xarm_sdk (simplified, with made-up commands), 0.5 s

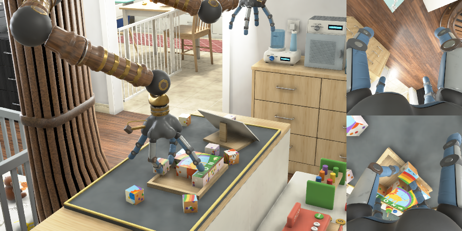R 574 -371 61, 4 -1 -100, 10 99 0, 47, tips 0 -33 179, 132 0 169, 0 33 179, -134 0 167. L 574 755 289, 0 0 -100, 0 -100 0, 195, tips 0 110 179, 110 0 179, 0 -110 179, -110 0 179. Base. Camera 1180 -1656 801, -38 85 -37, 92 39 -4
right.set_servo_cartesian([573.7, -371.2, 60.5, -179.9, 2.4, 174.0])
right.set_gripper_position(203)
right.move_thumb(0.0, -32.9, 179.4)
right.move_index(132.2, 0.0, 168.8)
right.move_middle(0.1, 33.3, 179.4)
right.move_ring(-134.3, 0.0, 166.7)
left.set_servo_cartesian([574.3, 754.9, 289.4, -179.9, 0.1, 0.0])
left.set_gripper_position(850)
left.move_thumb(0.0, 109.7, 178.9)
left.move_index(109.8, 0.0, 178.8)
left.move_middle(0.0, -109.8, 178.8)
left.move_ring(-109.8, 0.0, 178.8)
base.move(0.0, 0.0, 0.0)

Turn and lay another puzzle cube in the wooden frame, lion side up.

right.set_servo_cartesian([569.1, -371.5, 64.9, -179.7, 1.6, 174.0])
right.set_gripper_position(208)
right.move_thumb(0.0, -33.5, 179.4)
right.move_index(141.8, 0.0, 161.9)
right.move_middle(0.1, 33.5, 179.4)
right.move_ring(-145.3, 0.0, 157.8)
left.set_servo_cartesian([574.2, 755.0, 289.5, -180.0, 0.2, 0.0])
base.move(0.0, 0.1, 0.0)
